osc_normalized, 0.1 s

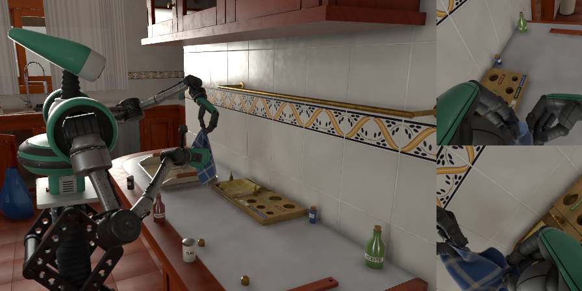R 478 -14 231, 37 92 -10, 89 -39 -24, 0, tips 14 48 121, 20 56 126, 3 53 124, -13 49 122, -28 52 109. L 501 0 310, -35 -18 -92, -66 75 10, 0, tips 19 -49 121, 21 -61 127, 5 -50 123, -13 -50 122, -27 -51 109. Base. Camera -87 -1312 591, 43 87 -23, 90 -45 -1

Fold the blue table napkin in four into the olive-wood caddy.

[0.003, -0.004, -0.001, -0.030, -0.028, 0.028, 1.00, 0.000, 0.000, 0.000, 0.000, 0.000, 0.000, 0.000, 0.000, 0.000, 0.000, 0.000, 0.000, 0.000, 0.000, 0.000, 0.000, 0.000, 0.000, -0.020, 0.001, 0.014, 1.00, 0.000, 0.000, 0.000, 0.000, 0.000, 0.000, 0.000, 0.000, 0.000, 0.000, 0.000, 0.000, 0.000, 0.000, 0.000, 0.000, 0.000, 0.000]
